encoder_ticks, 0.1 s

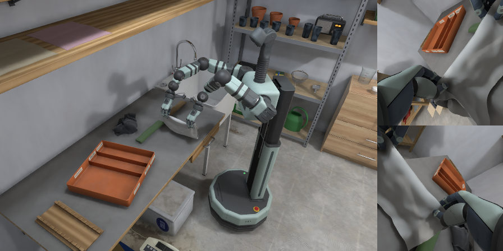R joints 97 29 79 75 46 -12 -92, 601 -76 994, 0 1 -100, 56 83 1, 0, tips 16 39 101, 19 51 106, 2 49 105, -11 43 102. L joints 128 -15 51 103 72 -12 61, 457 40 993, -1 1 -100, -70 -72 0, 0, tips 19 -40 102, 17 -51 106, 4 -42 103, -11 -40 102. Torso joints 784. Base. Camera 615 1343 2039, -9 -78 -62, -100 9 3
3154,2374,2949,2907,2577,1914,997,0,16,39,101,19,51,106,2,49,105,-11,43,102,3502,1880,2634,3219,2865,1911,2743,0,19,-40,102,17,-51,106,4,-42,103,-11,-40,102,784,0,0,2048

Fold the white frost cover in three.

3154,2374,2949,2906,2577,1914,997,0,18,62,86,16,27,95,4,39,100,-11,44,102,3501,1880,2633,3219,2865,1912,2743,0,18,-66,85,16,-25,94,4,-36,100,-11,-41,102,784,0,0,2048
